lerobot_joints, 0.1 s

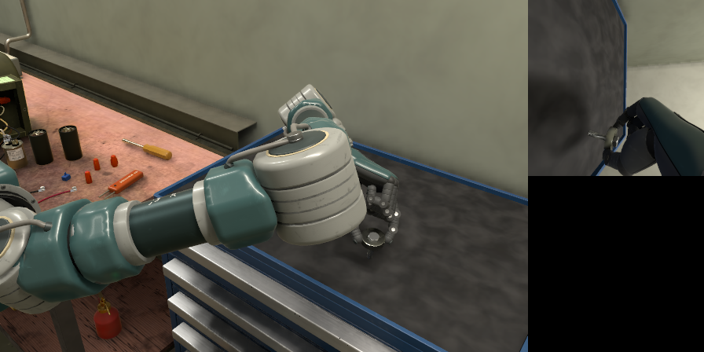R joints 122 51 -125 99 -112 114 -108, 489 -390 60, -51 -41 -75, 63 -78 0, 18, tips 15 24 124, 16 71 125, 7 45 63, -10 42 56, -22 42 51. Torso joints 624. Camera -85 -659 529, 65 56 -51, 65 -76 -1
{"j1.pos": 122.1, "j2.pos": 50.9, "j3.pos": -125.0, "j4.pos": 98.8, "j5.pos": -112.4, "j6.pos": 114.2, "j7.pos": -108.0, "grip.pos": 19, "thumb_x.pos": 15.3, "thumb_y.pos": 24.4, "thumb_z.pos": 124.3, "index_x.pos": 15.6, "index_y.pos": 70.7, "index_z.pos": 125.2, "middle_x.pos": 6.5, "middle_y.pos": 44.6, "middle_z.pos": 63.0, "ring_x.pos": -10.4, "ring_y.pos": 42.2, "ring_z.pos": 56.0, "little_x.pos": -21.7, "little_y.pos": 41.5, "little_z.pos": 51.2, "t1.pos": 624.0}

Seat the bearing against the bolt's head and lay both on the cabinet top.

{"j1.pos": 123.2, "j2.pos": 50.3, "j3.pos": -124.9, "j4.pos": 97.7, "j5.pos": -106.1, "j6.pos": 115.8, "j7.pos": -98.6, "grip.pos": 3, "thumb_x.pos": 17.0, "thumb_y.pos": 44.4, "thumb_z.pos": 119.2, "index_x.pos": 17.8, "index_y.pos": 51.8, "index_z.pos": 120.3, "middle_x.pos": 6.5, "middle_y.pos": 44.4, "middle_z.pos": 62.7, "ring_x.pos": -10.6, "ring_y.pos": 42.5, "ring_z.pos": 55.6, "little_x.pos": -21.3, "little_y.pos": 41.5, "little_z.pos": 51.2, "t1.pos": 623.3}
